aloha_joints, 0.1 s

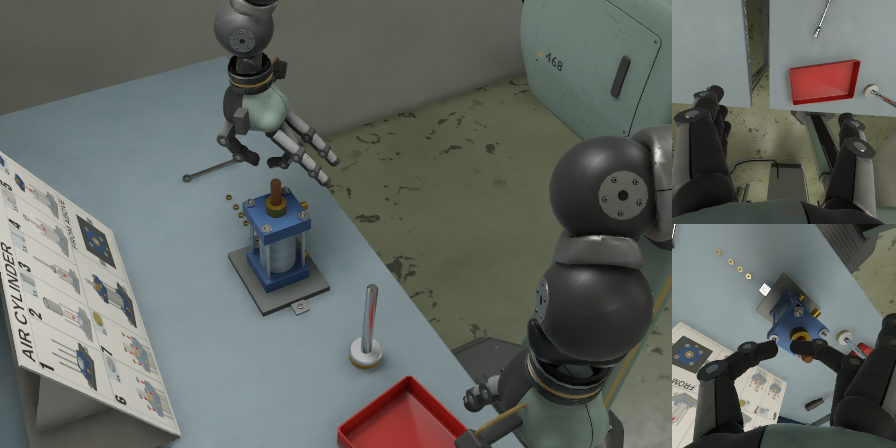R joints 118 38 -118 103 -74 23 19, 520 -205 209, -6 6 -100, -70 71 9, 12, tips 0 -16 129, 23 102 129, 0 14 131, -23 102 129. L joints -33 139 32 90 -77 39 -148, 537 401 341, 0 0 -100, 0 -100 0, 126, tips 0 76 145, 23 -74 147, 0 -74 147, -23 -74 147. Torso joints 815. Base. Camera 866 606 996, -35 -60 -72, -88 47 4
[-0.575, 2.422, 0.563, 1.578, -1.349, 0.681, -2.577, 1.00, 0.000, 0.076, 0.145, 0.023, -0.074, 0.147, 0.000, -0.074, 0.147, -0.023, -0.074, 0.147, 2.055, 0.661, -2.051, 1.806, -1.288, 0.406, 0.324, 0.09, 0.000, -0.016, 0.129, 0.023, 0.102, 0.129, 0.000, 0.014, 0.131, -0.023, 0.102, 0.129, 0.815, 0.000, 0.000, 0.000]

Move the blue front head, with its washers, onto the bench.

[-0.577, 2.420, 0.563, 1.580, -1.347, 0.678, -2.574, 1.00, 0.000, 0.076, 0.145, 0.023, -0.074, 0.147, 0.000, -0.074, 0.147, -0.023, -0.074, 0.147, 2.095, 0.637, -2.083, 1.828, -1.252, 0.415, 0.522, 0.10, 0.000, -0.016, 0.129, 0.023, 0.102, 0.129, 0.000, 0.014, 0.130, -0.023, 0.102, 0.129, 0.816, 0.000, 0.000, 0.000]
